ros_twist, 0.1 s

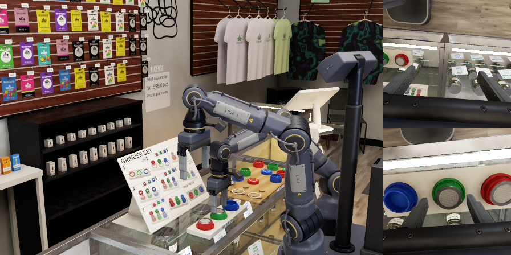R 408 148 62, 0 0 -100, 0 100 0, 68. L 309 473 323, 0 0 -100, 0 100 0, 110. Base. Camera -368 1510 748, 54 -81 -23, -83 -55 0

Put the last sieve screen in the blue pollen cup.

right_twist: {linear: {x: 0.069, y: -0.175, z: 0.127}, angular: {x: 0.00, y: 0.00, z: 0.00}}
right_gripper: {position: 0.068}
left_twist: {linear: {x: 0.000, y: 0.000, z: 0.000}, angular: {x: 0.00, y: 0.00, z: 0.00}}
left_gripper: {position: 0.110}
cmd_vel: {linear: {x: 0.000, y: 0.000}, angular: {z: 0.00}}
